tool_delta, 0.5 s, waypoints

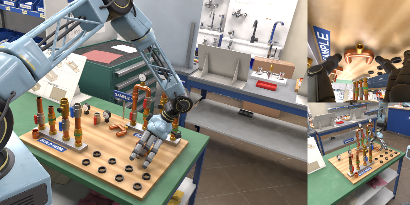R 16 674 980, -48 88 6, -14 -1 -99, 101, tips 0 -63 176, 30 123 157, 0 61 178, -30 124 157. Base. Camera 718, 4 42 90, 100 -9 0

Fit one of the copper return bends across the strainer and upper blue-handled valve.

R500499506500500500480t500506500i500501499m500491500r500500499 B500500500
